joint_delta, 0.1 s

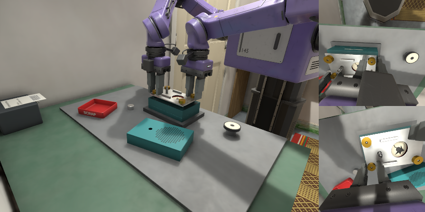R joints 124 18 45 88 -31 -74 52, 549 -105 96, 0 0 -100, -29 96 0, 29. L joints 107 18 73 99 -48 -91 -68, 451 -6 95, -1 0 -100, -13 99 0, 29. Torso joints 723. Base. Camera 866 448 325, -47 -78 -42, -86 51 2

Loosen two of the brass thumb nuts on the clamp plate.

R500500500500501500527500 L498501504500499496478500 B500500500
